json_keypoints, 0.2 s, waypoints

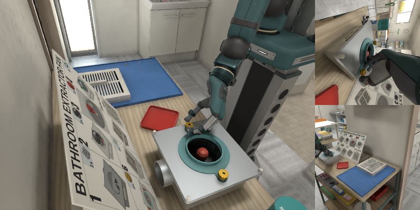R 554 242 103, 62 -25 -74, 32 95 -6, 27, tips 15 26 125, 21 67 125, 4 67 125. Base. Camera 837 544 496, -38 -67 -64, -89 45 5
{"arm": {"points": [479.8, 272.7, 192.7, 546.6, 220.3, 104.6, 561.4, 264.6, 101.9], "thumb": [14.9, 25.5, 124.8], "index": [21.3, 67.2, 125.3], "middle": [4.3, 67.4, 125.4]}, "base": [0.0, 0.0, 0.000]}

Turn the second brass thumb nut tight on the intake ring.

{"arm": {"points": [479.3, 272.9, 191.6, 546.4, 220.5, 103.9, 561.0, 264.7, 101.1], "thumb": [14.9, 26.2, 124.7], "index": [21.5, 66.7, 125.2]}}
